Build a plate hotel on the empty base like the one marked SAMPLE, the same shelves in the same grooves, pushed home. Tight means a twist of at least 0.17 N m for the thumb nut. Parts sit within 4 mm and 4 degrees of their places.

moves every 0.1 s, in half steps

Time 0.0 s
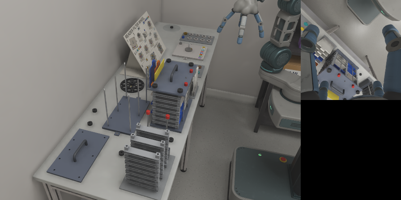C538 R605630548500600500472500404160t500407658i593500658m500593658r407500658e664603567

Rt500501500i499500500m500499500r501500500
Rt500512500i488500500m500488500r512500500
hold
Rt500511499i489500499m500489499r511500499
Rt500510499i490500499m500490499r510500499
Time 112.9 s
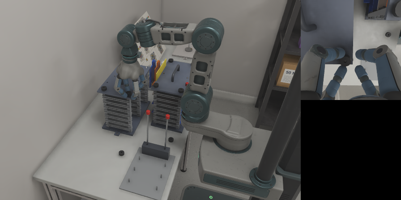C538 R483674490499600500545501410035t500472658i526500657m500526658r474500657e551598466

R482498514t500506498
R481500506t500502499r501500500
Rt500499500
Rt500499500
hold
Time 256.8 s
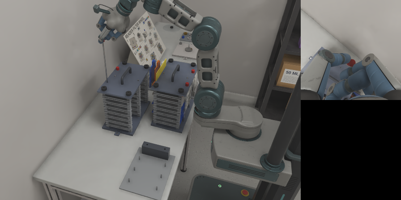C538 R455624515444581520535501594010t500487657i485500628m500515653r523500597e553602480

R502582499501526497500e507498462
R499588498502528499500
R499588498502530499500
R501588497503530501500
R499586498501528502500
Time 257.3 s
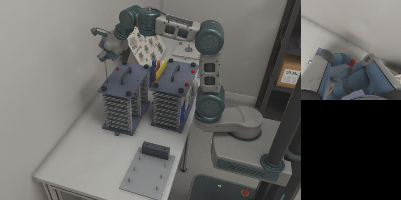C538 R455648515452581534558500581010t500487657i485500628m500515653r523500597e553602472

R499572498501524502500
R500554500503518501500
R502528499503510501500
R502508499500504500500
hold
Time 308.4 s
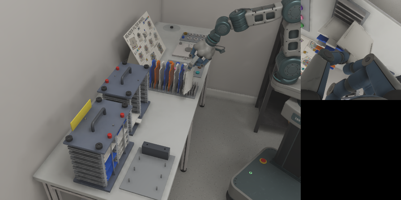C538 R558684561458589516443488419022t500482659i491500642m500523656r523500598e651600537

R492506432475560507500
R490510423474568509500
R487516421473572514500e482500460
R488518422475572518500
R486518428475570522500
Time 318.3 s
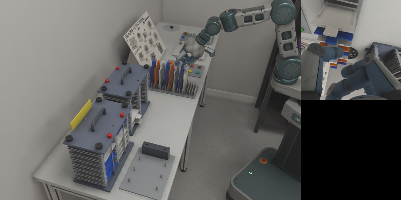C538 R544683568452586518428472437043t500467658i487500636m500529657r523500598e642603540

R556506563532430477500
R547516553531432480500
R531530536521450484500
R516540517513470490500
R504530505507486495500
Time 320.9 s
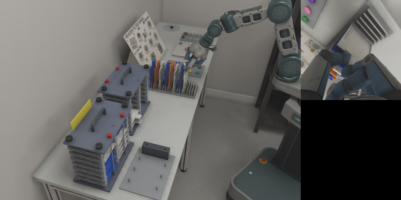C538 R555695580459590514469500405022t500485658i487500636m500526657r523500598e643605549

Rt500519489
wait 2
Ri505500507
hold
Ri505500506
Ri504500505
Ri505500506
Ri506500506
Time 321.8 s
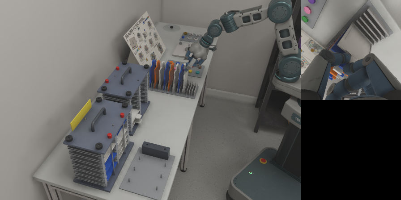C538 R555695580459590514469500405022t500486657i491500641m500527657r523500599e643605549

hold
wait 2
R494478481
R488456462500502500500
R485448452497510503500
R488456453493520505500
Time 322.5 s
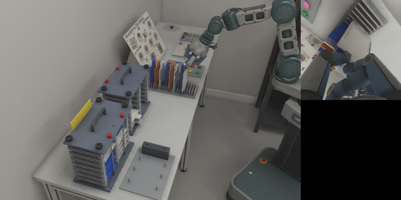C538 R553687573458590514464498407022t500486657i491500641m500527657r523500599e645603544

R490472456490530507500
R492486453488538507500
R492496447485542506500
R494500441484546507500
R493504429482556508500
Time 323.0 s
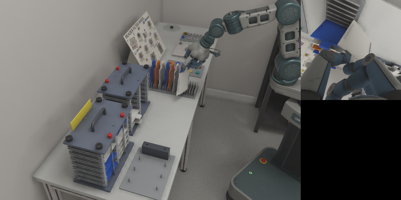C538 R551685559458589519432483428022t500486657i491500641m500527657r523500599e645601535

R492506416481566511500
R489508411478572514500e482502449
R491512414477572517500
R492514423475570522500
R493516424473568527500
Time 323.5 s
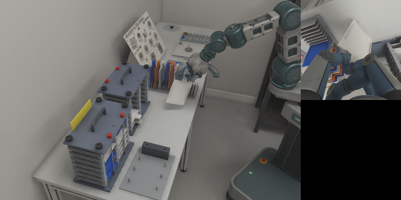C538 R548688537458587527409460488022t500486657i491500641m500527657r523500599e640602522

R494518431472564530500
R494518437471560533500
R493520440467558534500
R494520441466556537500
R494522446465554539500
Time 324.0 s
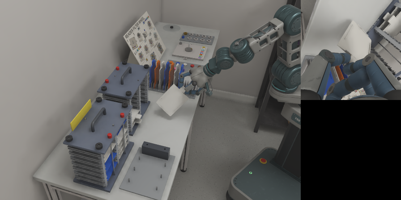C538 R546692522448581529431441542022t500486657i491500641m500527657r523500599e639602511

R492524447465552539500i504500504
R492526447466548541500i506500506
R489528446466544541500i508500507
R489532446468538540500i509500508
R487534447468534542500i510500508
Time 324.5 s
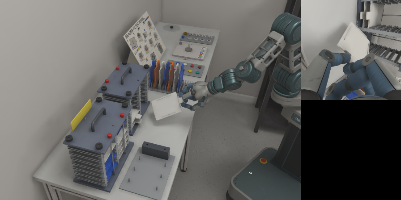C538 R542700506431565531485445582022t500486657i492500642m500527657r523500599e633604497

R485534446467530545500i511500509
R483534446467526545500
R482536449468520542500
R479536452466516541500
R473534457462514543500
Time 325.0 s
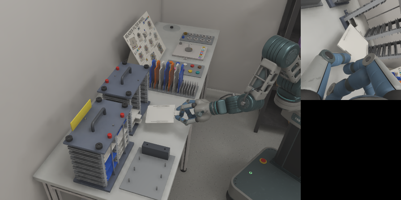C538 R536709493416545530520475595022t500486657i492500642m500527657r523500599e620617476

R467530464461514541500
R460520483470510531500
R458510499478508520500
R471502508
R489500505
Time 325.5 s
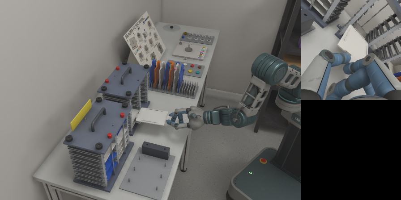C538 R527712490410533528530499595022t500486657i492500642m500527657r523500599e611631468

R498498501498500501500
hold
hold
R498500501503502501500
R498500501503504503500
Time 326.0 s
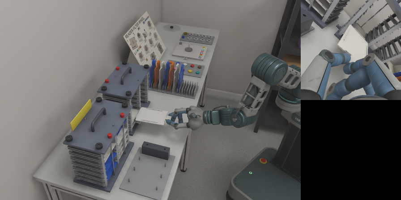C538 R527712490410533529531499595022t500486657i492500642m500527657r523500599e611631468

R497502499503506503500
R497502499503506503500
R496502500503506503500
R496502500503506503500
hold
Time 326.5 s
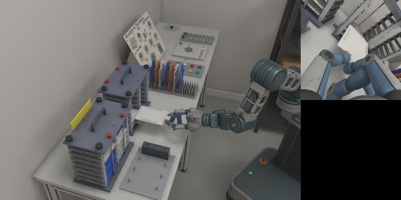C538 R526713490411530534535498594022t500486657i492500642m500527657r523500599e610635465

hold
hold
hold
R492498501
R486498504
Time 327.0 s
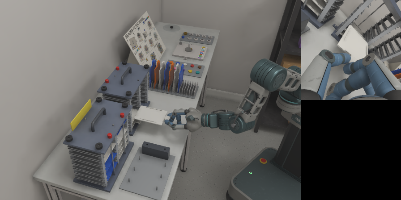C538 R525713490411530535536498593022t500486657i492500642m500527657r523500599e610635465

R483500505499500498500
R483500505
hold
hold
hold
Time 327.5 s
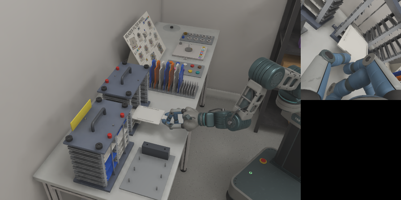C538 R522713491411531535536498593022t500486657i492500642m500527657r523500599e609635467

R478500505
R454500514
R432502523
R420500526
R414500527
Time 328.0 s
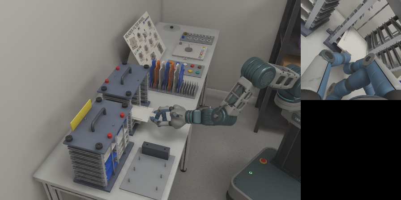C538 R507713496412530535536497593022t500486657i492500642m500527657r523500599e605638474

R415500526
R435500520501498502500
R453498516
R466498508
R473500508
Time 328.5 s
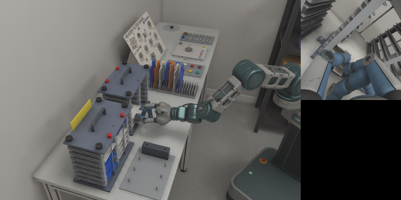C538 R492713501411530535536497593022t500486657i492500642m500527657r523500599e599645481

R485500505
hold
Ri504500505
Ri505500506
Rt500501497i495500493m500502500
Rt500490498i493500492
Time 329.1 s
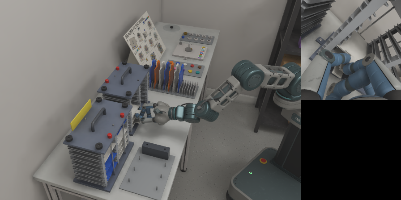C538 R491713501411530535536497593024t500486656i491500640m500529658r523500599e599646482

Rm500503500
Rt500490497m500501500
R502500499t500485501m500499500
Rt500489502
Rt500494503
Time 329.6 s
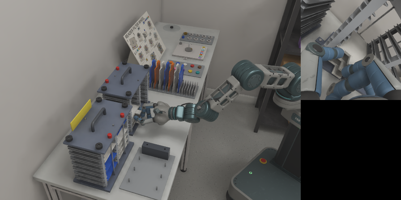C538 R491713501411530535536497593043t500468656i488500637m500530658r523500598e599646482

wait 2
Rm500499500
Rm500498499
Rm500497499
Rm500496499
Rm500496499
Rm500508500
Rm500507499
Rm500507498
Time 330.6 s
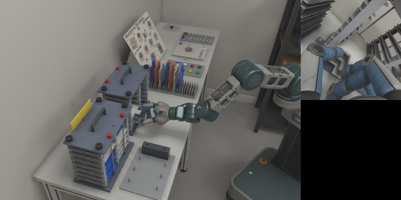C538 R491713501411530535536497593047t500467657i488500637m500534657r523500598e599646482

Rm500507500
Rm500505501
Rm500503501
hold
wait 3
R512500497
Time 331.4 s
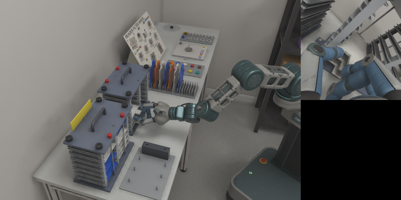C538 R491713501411530535536497593052t500467657i488500637m500539657r523500598e599646482

R521500493
R525500491
R521500493
R514500496
hold
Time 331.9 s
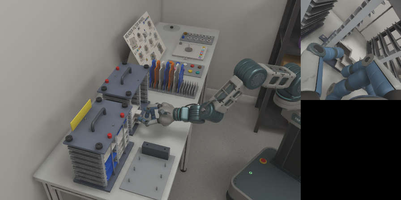C538 R496713500411530535536497593052t500467657i488500637m500539657r523500598e600644480

hold
hold
Rm500491500
hold
Rm500491500
hold
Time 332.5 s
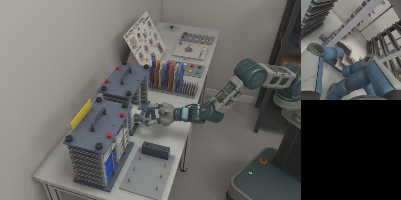C538 R496713500411530535536497593044t500467657i488500637m500531657r523500598e600644480

hold
hold
hold
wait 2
R512492508516494486500
R523484514534484472500
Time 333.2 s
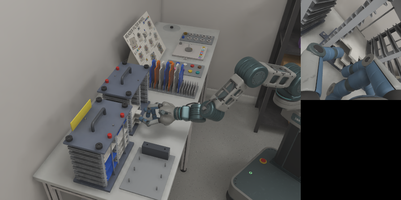C538 R498712500412533534532488594042t500467657i488500637m500528657r523500598e601642480

R534474518546476460500e525432542
R540470517553472453500
R546466515557466446500
R548464510557462446500
R547462517555458447500
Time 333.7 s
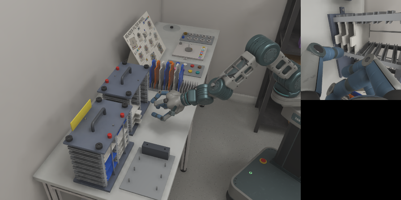C538 R510704504422554531488438578042t500467657i488500637m500528657r523500598e610623490

R544462526554456448500
R543460542552452453500
R541458554549450457500
R538458573547446462500
R537458589544444465500
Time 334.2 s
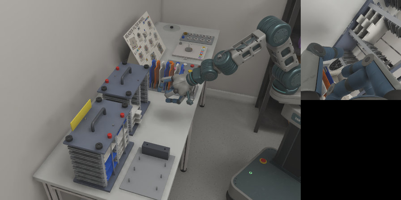C538 R521694517433570527436428527042t500467657i488500637m500528657r523500598e622610504

R535458605542444471500
R535460614540442476500
R535464620540440476500
R538466621539440474500
R541472618538440472500
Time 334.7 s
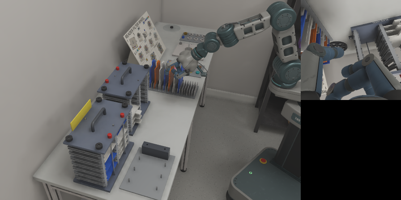C538 R532684547439577519423448463042t500467657i488500637m500528657r523500598e635604526

R547478617540440472500
R551484617539438470500e529500570
R552490613538436468500
R548504605534436468500
R541520589530438469500
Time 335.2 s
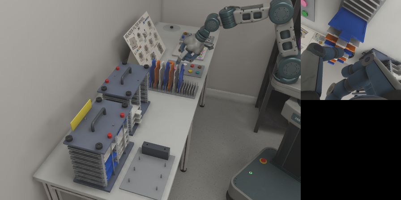C538 R544682574451586516446485417042t500467657i488500637m500528657r523500598e642604543

R528538558523452477500
R512548527513470485500
R503534507506486493500
R501512502
hold
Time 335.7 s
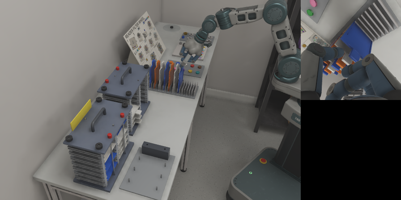C538 R549690582459590514469500405042t500467657i488500637m500528657r523500598e639607549

R502500499500500500500
hold
R500502500
R500510500
R500520500501502502500
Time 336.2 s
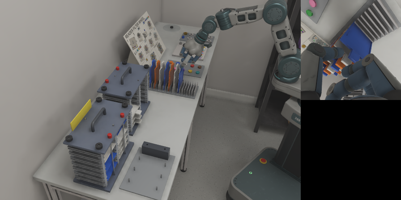C538 R549692582459590514469500405042t500467657i488500637m500528657r523500598e639607549

R500524500
R499520498
R501512497
hold
R500500500
hold
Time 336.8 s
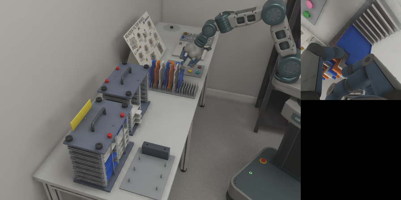C538 R549696582458590514468500405042t500467657i488500637m500528657r523500598e637607549

Rt500509500m500493501
Rt500510503m500487496
Rt500513500m500485494
Rt500516497m500485493
Rt500520493m500485492
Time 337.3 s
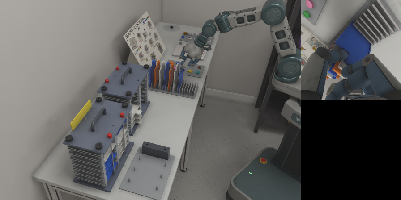C538 R549696582458590514468500405024t500477659i488500637m500520655r523500598e637607549

Rt500521491
Rt500522489
Rt500520490m500482491
Rt500518491m500480490
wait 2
Ri505500506
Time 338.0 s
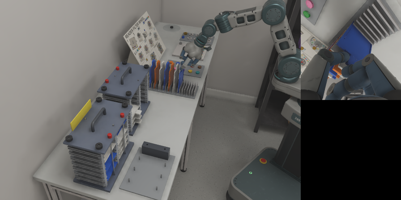C538 R549696582458590514468500405022t500483658i488500637m500524657r523500598e637607549

hold
Ri505500506
Ri504500505
Ri504500505
Ri505500506
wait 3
R494478481
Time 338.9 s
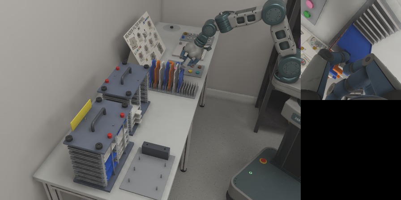C538 R549695582458590514468500405022t500483658i491500642m500524657r523500599e638607549

R488456464498502501500
R487448455495508504500
R493458459490518507500
R498474466484526509500
R503488472478530510500
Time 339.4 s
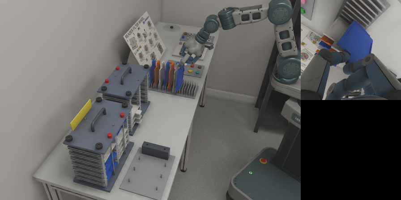C538 R546685571455588513455490411022t500483658i491500642m500524657r523500599e641604543

R507498475474532511500
R511506475472534510500
R511508471470538511500
R514510468465542511500
R515518459455552511500
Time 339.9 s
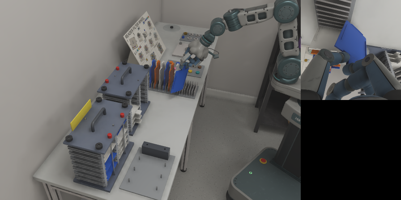C538 R549686564448585506430462440023t500484658i490500640m500526658r523500599e646602542

R512526449445562513500t500516492i509500508e519496498
R504532439443566514500t500514493i512500510m500475487
R496524441446570517500i514500510
R485522432451570517500
R478526429455568517500
